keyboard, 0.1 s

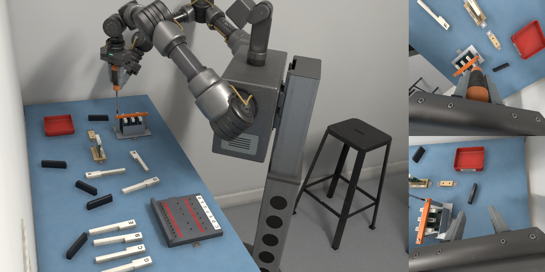R -309 747 1667, -47 81 -35, -60 0 80, 48. L -280 653 1494, 0 100 0, -87 0 50, 29. Base. Camera 892, 4 50 86, 100 -9 0

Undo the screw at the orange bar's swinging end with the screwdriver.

L> e12 x29
